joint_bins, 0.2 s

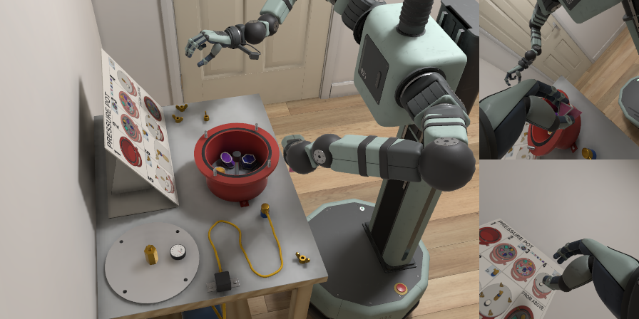R joints 113 75 36 125 -39 28 -97, 551 -250 257, 77 29 -57, 58 4 81, 35, tips 13 15 105, 20 63 105, 5 63 106, -8 34 55. L joints 136 58 36 123 21 -39 -106, 360 141 192, -9 -20 -98, 9 97 -21, 21, tips 12 -17 105, 21 -49 106, 5 -52 105, -8 -36 47. Torso joints 714. Base. Camera 677 952 1101, -14 -67 -73, -98 21 0

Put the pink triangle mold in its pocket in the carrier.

128 128 128 128 128 128 128 112 128 128 128 128 128 128 128 128 128 128 128 128 107 87 141 101 112 97 113 17 128 128 128 128 128 128 128 128 128 128 128 128 128 128 128 128
